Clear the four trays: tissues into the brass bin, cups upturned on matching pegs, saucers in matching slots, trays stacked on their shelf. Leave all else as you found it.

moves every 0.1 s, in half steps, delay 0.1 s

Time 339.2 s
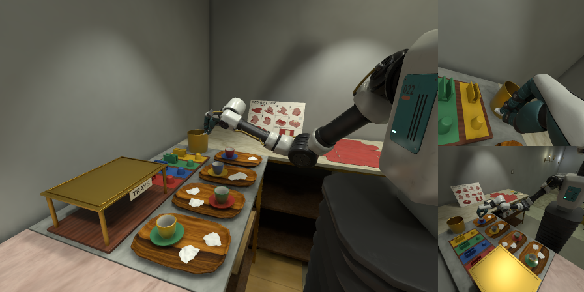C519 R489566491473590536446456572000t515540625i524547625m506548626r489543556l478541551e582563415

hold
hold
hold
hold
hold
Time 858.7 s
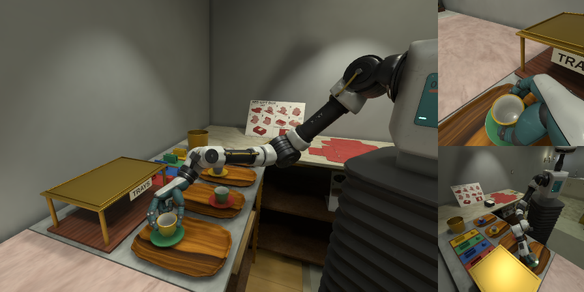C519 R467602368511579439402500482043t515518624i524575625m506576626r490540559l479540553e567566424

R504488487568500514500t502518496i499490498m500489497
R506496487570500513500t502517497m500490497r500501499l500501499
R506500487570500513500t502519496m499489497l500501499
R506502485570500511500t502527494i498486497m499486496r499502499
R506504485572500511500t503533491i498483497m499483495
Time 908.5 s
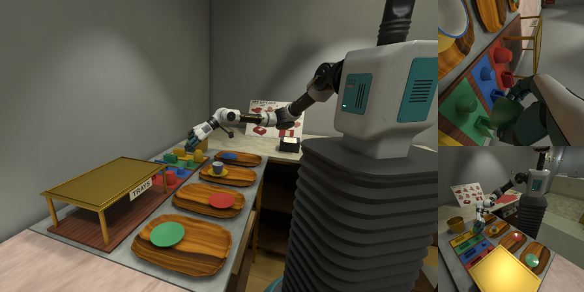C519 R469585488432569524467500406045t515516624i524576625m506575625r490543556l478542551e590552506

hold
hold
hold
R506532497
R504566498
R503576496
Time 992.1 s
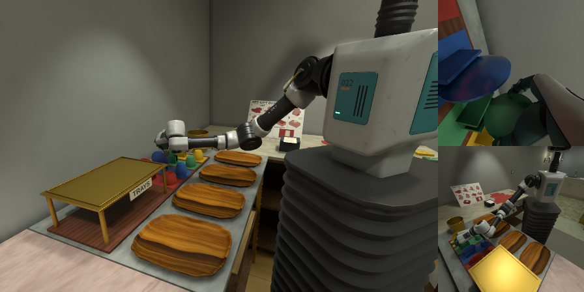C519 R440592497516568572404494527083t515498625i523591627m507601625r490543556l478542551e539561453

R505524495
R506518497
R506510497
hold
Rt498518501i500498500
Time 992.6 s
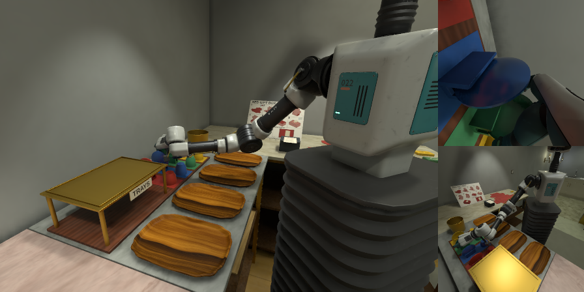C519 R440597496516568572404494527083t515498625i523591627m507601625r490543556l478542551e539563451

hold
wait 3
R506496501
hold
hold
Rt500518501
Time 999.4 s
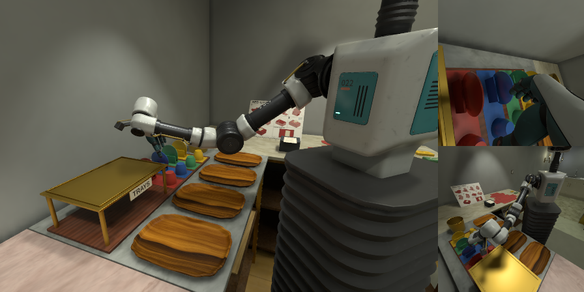C519 R439580455527596510462501593080t515499624i521594626m504594625r488595621l472596607e517553423

B499525480
B499531475
B499536470
B499541465
B500546461
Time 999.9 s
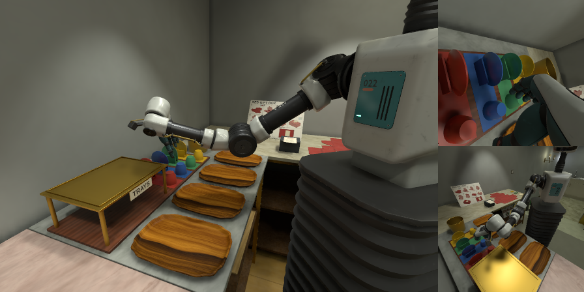C519 R454579454527596507471501596080t515499624i521594626m504594625r488595621l472596607e526553415

B501551456
B501555453
B500559450
B500563448
B500567445
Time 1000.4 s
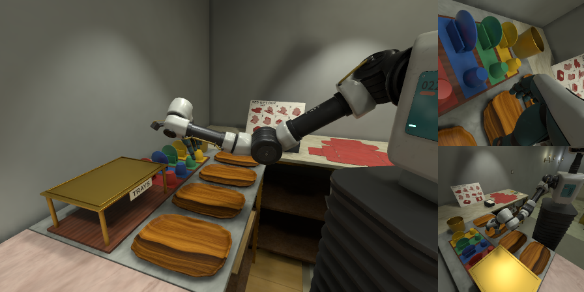C519 R480580449529596502488501599080t515499624i521594626m504594625r488595621l472596607e543553399

R503498496 B500569443
B500570442
B500572440
B500573439
B500573439
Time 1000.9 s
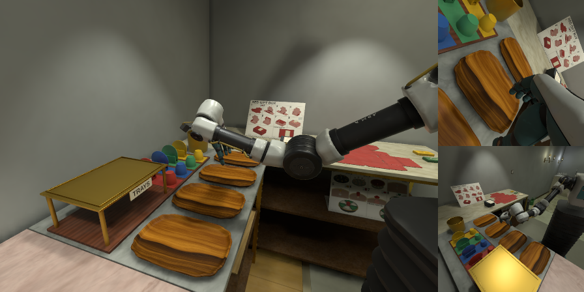C519 R511579437528596496510501600080t515499624i521594626m504594625r488595621l472596607e562553375

B500573440
B497573439
R500514516498500500500 B497571440
R504512516 B499568443
B501565446
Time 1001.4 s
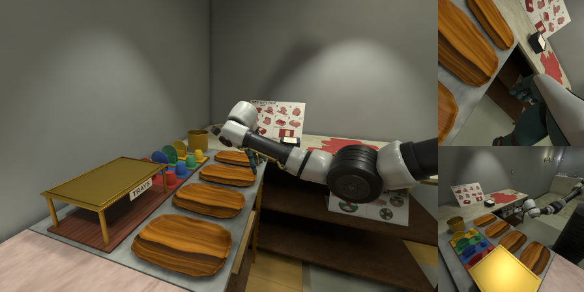C519 R541579417526596490532501595080t515499624i521594626m504594625r488595621l472596607e575551346

B501563449
B501561451
B500556455
B499552458
B499547462
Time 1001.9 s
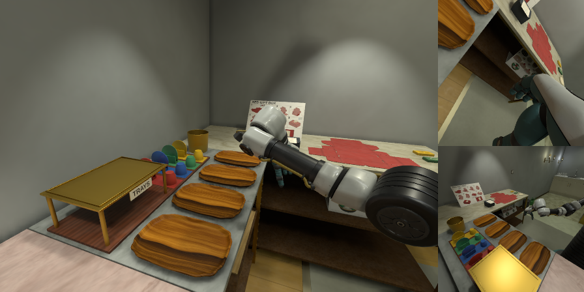C519 R557579395525596486549500587080t515499624i521594626m504594625r488595621l472596607e581551320

B499541466
B499535470
B499530475
B499525480
B500518485
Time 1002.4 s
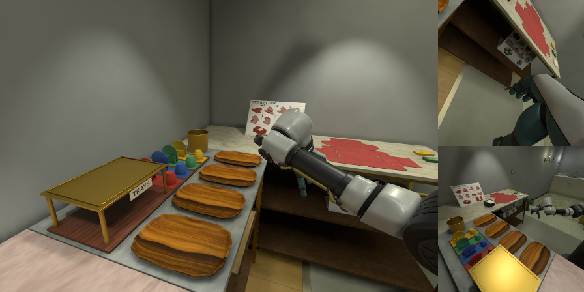C519 R570579382522596483559501581080t515499624i521594626m504594625r488595621l472596607e584551303

B500512489
B500506495
hold
hold
hold
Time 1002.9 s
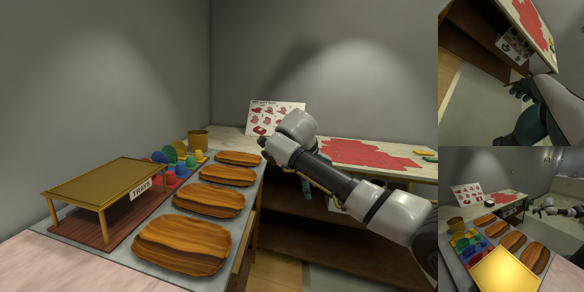C519 R572579379522596482561501579080t515499624i521594626m504594625r488595621l472596607e584551298

hold
R491504493500506504500
R480510486501516510500
R459520477501532520500
R441530467502544528500
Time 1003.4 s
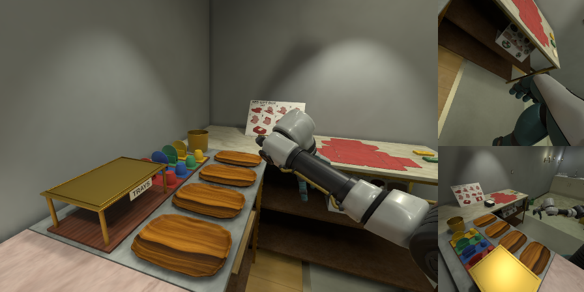C519 R568580377516597481566503575080t515499624i521594626m504594625r488595621l472596607e582551298

R426534459502552534500
R422536455503556536500
R422538453503558538500
R422540453503558538500
R424546453503556536500
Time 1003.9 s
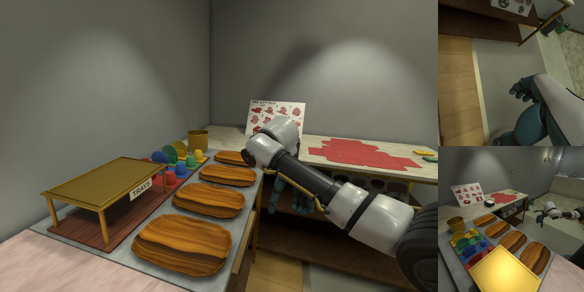C519 R547589367478596485589526538080t515499624i521594626m504594625r488595621l472596607e575551295

R421548451503558536500
R419552452503558538500
R419554452503558538500
R424552453503554536500
R430546458502550534500
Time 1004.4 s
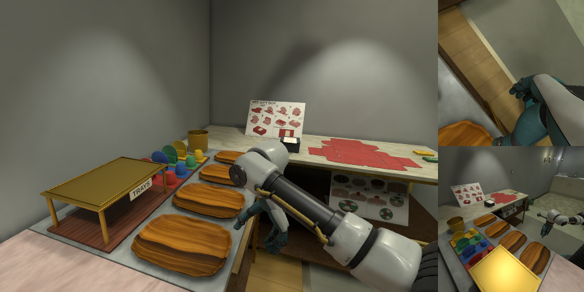C519 R525601355447584507584554495080t515499624i521594626m504594625r488595621l472596607e573558287

R448536468501538526500
R467526478500526516500
R487512490499512508500
R498506496500504504500
hold
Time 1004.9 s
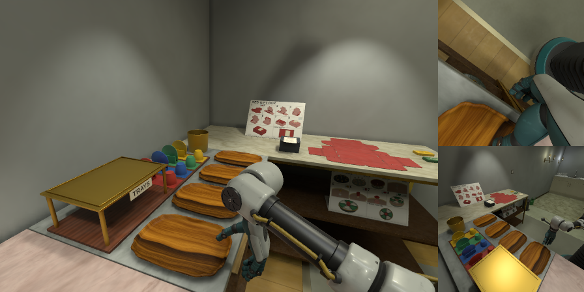C519 R514607350437575522570567475080t515499624i521594626m504594625r488595621l472596607e572564279

R506502501500500500500
hold
R504514501t500498500i500502500m500502500r500502500l500502499
R506538503
R506552501
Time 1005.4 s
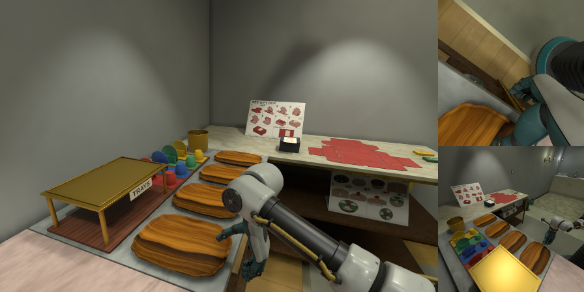C519 R514609350437575522570567476082t515498624i521595626m504595625r488596621l472596607e572564279

R508554501
R510538497
R519520494
R529506490
R539504489
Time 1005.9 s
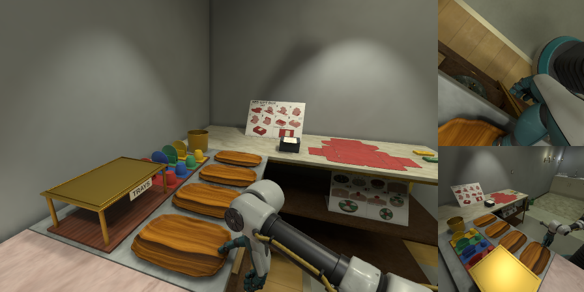C519 R516618350437575522570567476084t515497624i521596626m504596625r488597621l472596607e573565278

R545502486
R550502484
R554502483
R554502483
R544502484t501502500
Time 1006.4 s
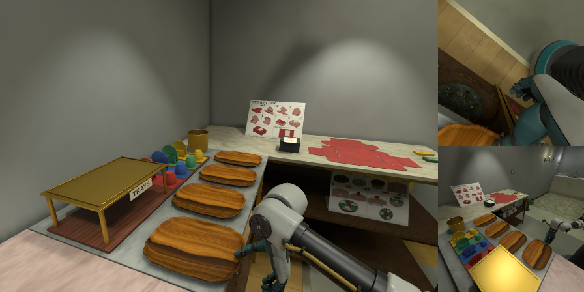C519 R527618346437574522570567476085t515496624i521596626m504596625r488597621l473596607e584571275

R533502490
R519502494
Rt500502501
hold
hold
hold
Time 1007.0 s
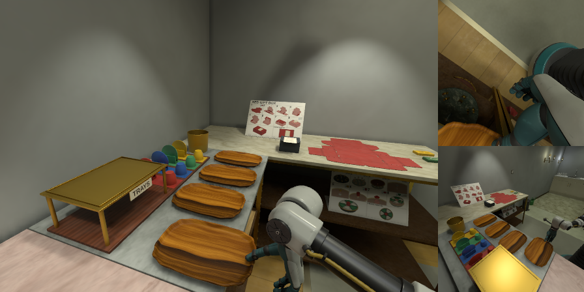C519 R533618344437574522570567476084t515497625i521596626m504596625r488597621l473596607e591574273

hold
hold
R504504501
R506506503
Rt500502500
Rt500503500
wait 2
R502502502501500506500i500497500m500496500r500496500l500496502
R498500502504500514500t500501500i500496500m500495500r500494500l500495502
